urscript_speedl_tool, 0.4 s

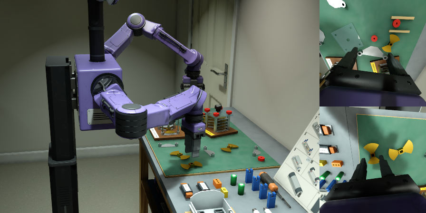R 130 600 1342, 0 100 0, -44 0 90, 38. L 168 551 1844, 0 100 1, 100 0 6, 85. Base. Camera 673, 0 30 95, 100 -2 0

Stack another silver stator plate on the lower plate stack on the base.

speedl(in_tool([0.000, 0.000, 0.000, 0.00, 0.00, 0.00]), a=5) # right
rq_move(152) # right
speedl(in_tool([-0.206, -0.130, -0.044, 0.01, 0.00, -0.17]), a=5) # left
rq_move(57) # left
set_base([0.000, 0.000, 0.000])
